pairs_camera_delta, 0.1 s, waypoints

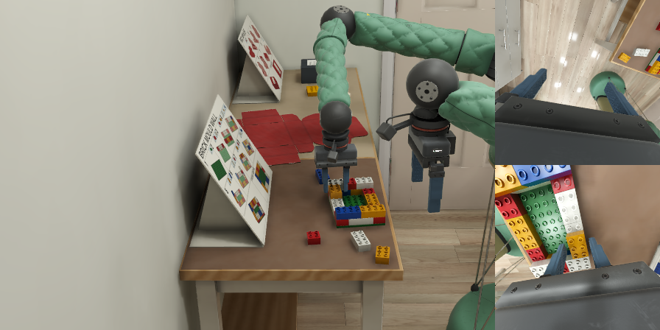R 245 62 1785, 6 90 43, -100 6 1, 43. L 333 47 1203, 6 90 43, -1 -43 90, 110. Camera 894, -6 -90 -43

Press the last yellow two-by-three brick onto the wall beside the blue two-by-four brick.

R: position x=+9 y=-9 z=-45 rotation rx=-0.1 ry=+0.3 rz=-0.1 | L: position x=+1 y=+0 z=+0 rotation rx=+0.0 ry=+0.0 rz=+0.1
